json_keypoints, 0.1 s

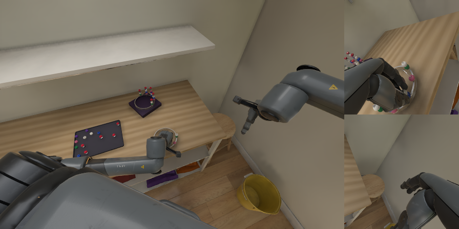R 520 -144 1073, 0 0 -100, 96 -28 0, 96, tips 17 -13 122, 29 106 123, 6 107 125, -18 107 121. L 411 164 834, 0 -1 -100, -99 -16 0, 8, tips 17 -34 124, 25 -60 125, 6 -58 125, -13 -41 60. Camera 121 28 1499, 58 23 -78, 36 -93 0
{"right": {"points": [520.1, -144.4, 1193.5, 464.3, -128.0, 1073.6, 575.8, -160.2, 1073.4], "thumb": [16.9, -12.7, 121.9], "index": [29.1, 106.0, 123.5], "middle": [5.6, 107.0, 124.6], "ring": [-18.0, 106.8, 121.1]}, "left": {"points": [410.8, 165.0, 953.9, 396.8, 162.1, 833.9, 424.6, 166.5, 833.8], "thumb": [16.6, -34.1, 124.2], "index": [24.6, -59.6, 124.9], "middle": [5.6, -58.0, 124.8], "ring": [-13.3, -41.1, 59.8]}}

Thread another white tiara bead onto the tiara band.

{"left": {"points": [410.9, 165.0, 954.2, 400.9, 162.8, 834.3, 420.7, 165.9, 834.2], "thumb": [16.6, -35.1, 124.2], "index": [24.6, -58.6, 124.9], "middle": [5.6, -57.0, 124.8], "ring": [-13.2, -41.1, 59.7]}}
